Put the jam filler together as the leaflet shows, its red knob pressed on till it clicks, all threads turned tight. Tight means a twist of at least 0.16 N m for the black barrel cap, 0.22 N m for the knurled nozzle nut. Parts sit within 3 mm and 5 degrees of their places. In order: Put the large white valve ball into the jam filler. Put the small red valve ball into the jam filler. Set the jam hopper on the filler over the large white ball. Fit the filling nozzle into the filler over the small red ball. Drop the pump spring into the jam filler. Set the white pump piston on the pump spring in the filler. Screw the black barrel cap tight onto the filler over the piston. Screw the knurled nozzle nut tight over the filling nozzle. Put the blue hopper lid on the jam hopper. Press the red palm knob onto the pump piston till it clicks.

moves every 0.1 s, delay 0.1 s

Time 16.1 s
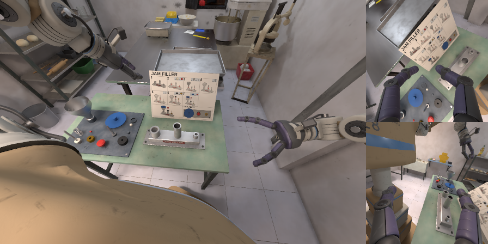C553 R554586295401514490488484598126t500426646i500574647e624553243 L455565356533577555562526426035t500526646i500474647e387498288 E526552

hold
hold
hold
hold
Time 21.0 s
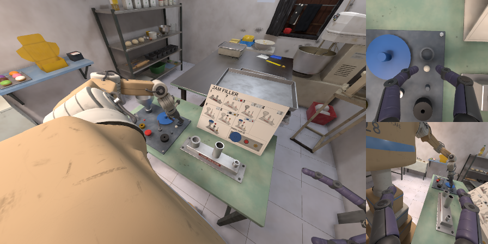C547 R579587262408514537535484592126t500426646i500574647e617555184 L489651385517593532588500453036t500526646i500474647e430562346 E554547

L499522498
L499515499
L499506498
hold
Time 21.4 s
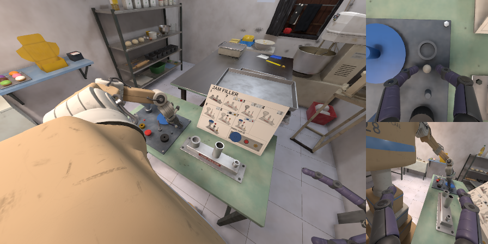C547 R579587262408514537535484592126t500426646i500574647e617555184 L488659385517593532588500453035t500526646i500474646e431566345 E554547

hold
hold
Lt500495500i500505500
hold
hold
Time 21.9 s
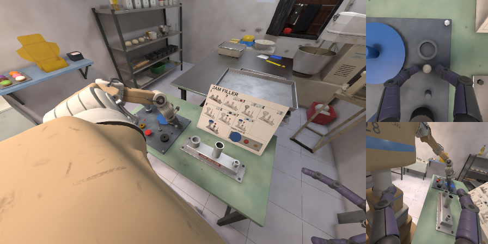C547 R579587263408514537535484592126t500426646i500574647e617555184 L489659385517593532588500453030t500524646i500477646e431566345 E554547

Lt500495500i500505500
Lt500495500i500505500
L499500499t500495500
Lt500495500i500505500
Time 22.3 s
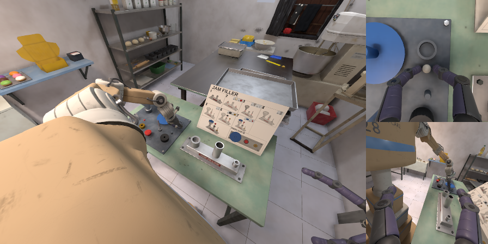C547 R579587263408514537535484592126t500426646i500574647e617555184 L489659385517593532588500453021t500519646i500482646e431566345 E554547

Lt500495500i500505500
Lt500495500
Lt500499499i500501499
Lt500495498i500507497
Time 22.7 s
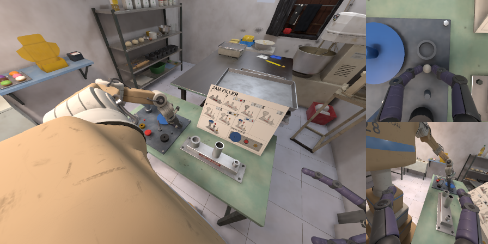C547 R579587263408514537535484592126t500426646i500574647e617555184 L489659385517593532588500453016t500517647i500484647e431566345 E554547

Lt500491496i500513495
Lt500488496i500516494
Li500514494
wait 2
L499490498
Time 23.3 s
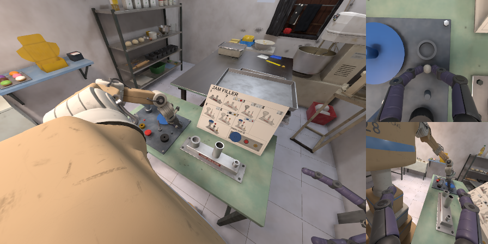C547 R579587263408514537535484592126t500426646i500574647e617555184 L489660385517593532588500453014t500516646i500486646e431566345 E554547

L502480497
L513475494500502500500t500491497i500512496
L524475488500504500500t500495498i500507498
L534475482500505500500t500496498i500506498
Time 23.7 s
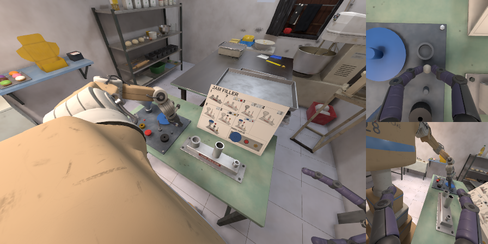C547 R579587262408514537535484592126t500426646i500574647e617555184 L493652383518593531587500451014t500516646i500485646e433564346 E554547

L540477475500506500500i500507497
L539477468500507500500t500494498i500509497
L535475462500507500500t500495498i500507497e531507506
L528474456500507500500i500507498e531497509
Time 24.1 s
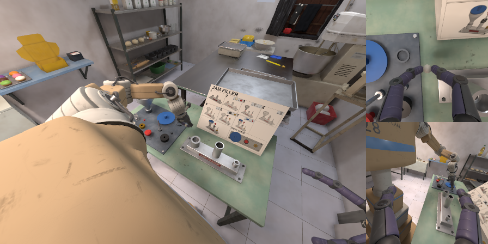C547 R579587262408514537535484592126t500426646i500574647e617555184 L509642372521593530582500443014t500516646i500485646e443568348 E554547

L521475454499506501500t500494498i500509497e532489511
L513478455499506501500t500492497i500510496e530478512
L506484460500505501500i500512495e527472512
L502497469499503500500t500490497i500513495e519482507
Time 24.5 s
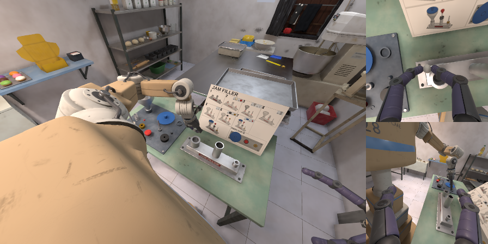C547 R579587262408514537535484592126t500426646i500574647e616555184 L517633354524593528576500435014t500516646i500485646e455560353 E554547

L500508479499502500500t500489496i500515494e513494502
L499515489499501501500t500491497i500512496e508500500
L499516496t500495498i500508497e503501500
L499509499t500496498i500506498
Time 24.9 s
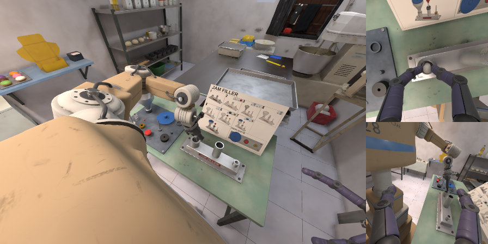C547 R579587262408514537535484592126t500426646i500574647e616555184 L518637346524593527575500434014t500516646i500485646e458558354 E554547

Lt500495498i500508497
L499499499t500496499i500506498
hold
hold
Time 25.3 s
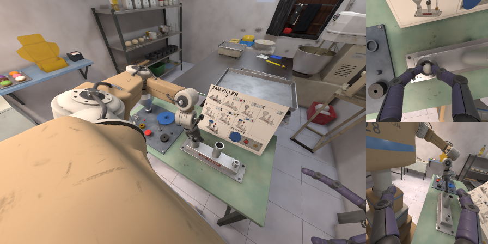C547 R579587262408514537535484592126t500426646i500574647e616555184 L518639346524593527575500434015t500517646i500485646e458558354 E554547

Lt500495498
hold
hold
Lt500498499i500503499
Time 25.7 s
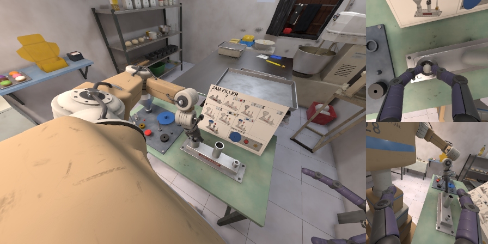C547 R579587262408514537535484592126t500426646i500574647e616555184 L518639346524593527575500434015t500516646i500485646e458558354 E554547

Lt500501500i500501500
Lt500502500i500498500
Lt500504500i500496500
Lt500505500i500494500
hold
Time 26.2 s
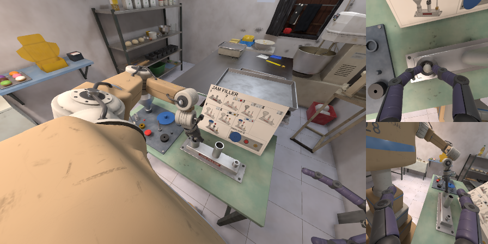C547 R579587262408514537535484592126t500426646i500574647e616555184 L518639346524593527575500434022t500521646i500482646e458558354 E554547

Lt500502500
hold
L499492498
L499482499e503486504
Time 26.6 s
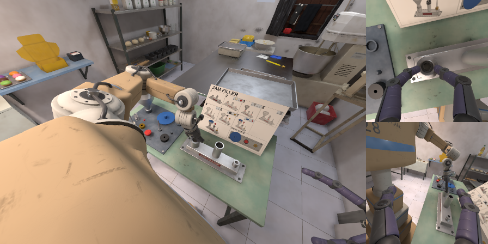C547 R579587262408514537535484592126t500426646i500574647e616555184 L518638346524593527575500434027t500523646i500478647e458558354 E554547

L495478502500498500500e500480505
L488483506501496500500e494483503
L481489510501494500500
L477494513500492500500
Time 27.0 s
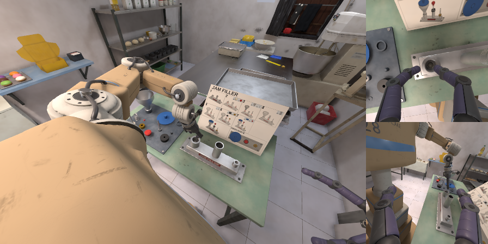C547 R579587262408514537535484592126t500426646i500574647e616555184 L513631349523593529578500438027t500523646i500478647e454551355 E554547

L472497517501490499500
L466498520501489499500
L458498524501487499500
L452498529502484500500
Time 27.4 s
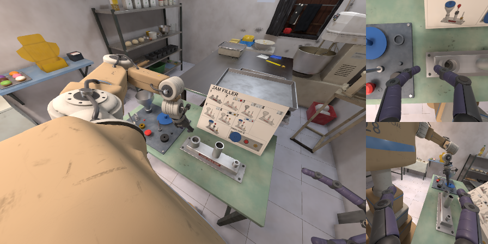C547 R579587262408514537535484592126t500426646i500574647e617555184 L499630358519593533587499451027t500523646i500478647e438548352 E554547

L448498532502483500500
L447498532502483499500
L448497532503483499500
L448497532503482500500
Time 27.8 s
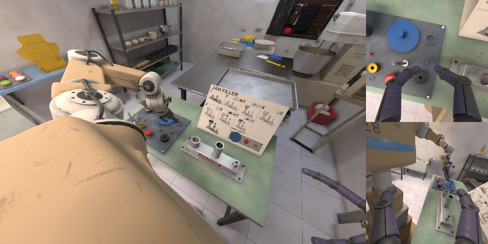C547 R579587262408514537535484592126t500426646i500574647e617555184 L476630373510591540597500476027t500523646i500478647e420542343 E554547

L449498531502483500500
L447498532502483500500e479493482
L451497529502484500500
L457497525502485500500
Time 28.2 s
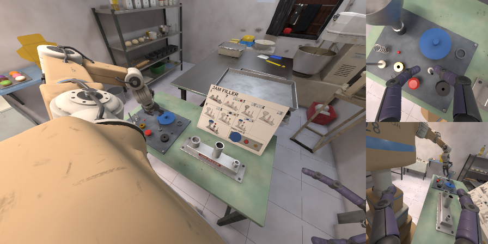C547 R579587263408514537535484592126t500426646i500574647e617555184 L453630387500590543600500501027t500523646i500478647e411538336 E554547

L465498520502488500500
L473498517502491500500
L478498513502493501500
L482499510501494501500
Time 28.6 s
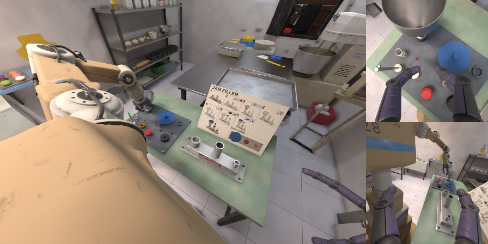C547 R580587262408514537535484592126t500426646i500574647e617555184 L440630395493589544599500516027t500523646i500478647e409537334 E554547

L481506510501493500500
L478516513502490500500
L480527512502489500500
L486537508501489501500
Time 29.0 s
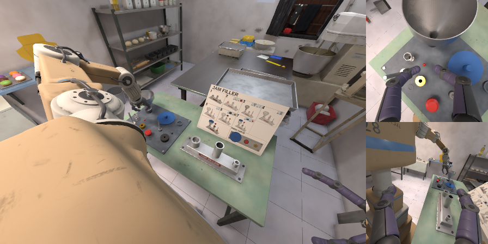C547 R580587263408514537535484592126t500426646i500574647e617555184 L431637400487589544596500529027t500523646i500478647e412539337 E554547

L493537503501492501500
L498529500501496500500
L499517498
L500505497501500500500
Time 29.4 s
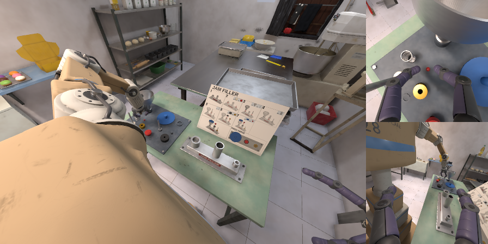C547 R579587262408514537535484592126t500426646i500574647e617555184 L429650401483589543593500536027t500523646i500478647e419544342 E554547

L500499498
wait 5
L500498499
hold
hold
hold
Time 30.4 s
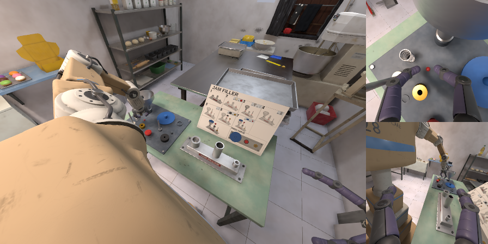C547 R579587262408514537535484592126t500426646i500574647e617555184 L429650401483588544593500536027t500523646i500478647e419544342 E554547

L501504499
L502511499
L502516498
L500517498
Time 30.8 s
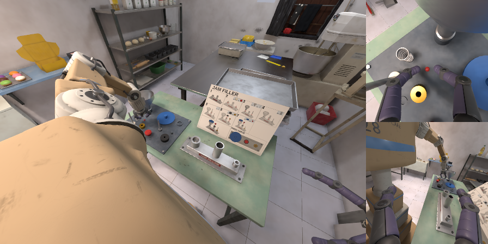C547 R579587262408514537535484592126t500426646i500574647e617555184 L430655402483588544593500536027t500523646i500478647e422547344 E554547

L500513498
L500509499
L500504499500500500500
hold
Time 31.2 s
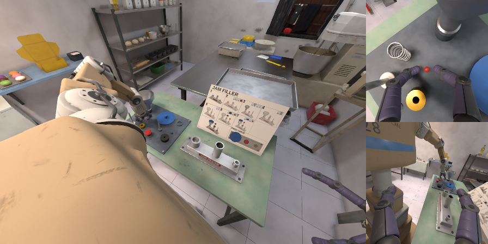C547 R579587262408514537535484592126t500426646i500574647e617555184 L430660402483588544593500537027t500522646i500478646e425550346 E554547

hold
Lt500496500i500504500
hold
hold
Lt500495500i500504500
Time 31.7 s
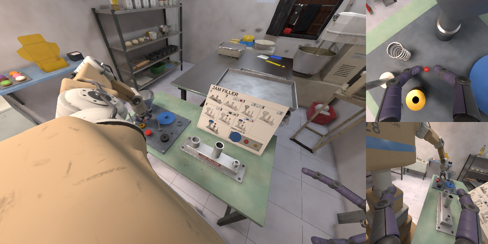C547 R579587263408514537535484592126t500426646i500574647e617555184 L430660402483588544593499537023t500520646i500481646e425550346 E554547

Li500504500
Lt500495500
Lt500495500i500504500
Lt500495500i500504501
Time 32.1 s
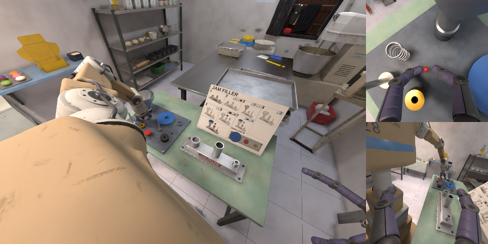C547 R579587263408514537535484592126t500426646i500574647e617555184 L430660402484588544593499537016t500518646i500485646e424550346 E554547

Lt500495500i500504501
Lt500494500i500504500
Lt500494500i500505500
Lt500497499i500504499
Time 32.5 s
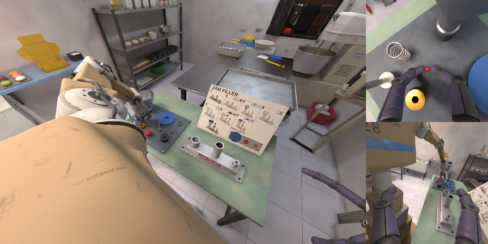C547 R579587263408514537535484592126t500426646i500574647e617555184 L430659402483588544593499537009t500514647i500488647e424550346 E554547

Lt500494497i500510496
Lt500490494i500516492
Lt500489495i500516492
Lt500489495
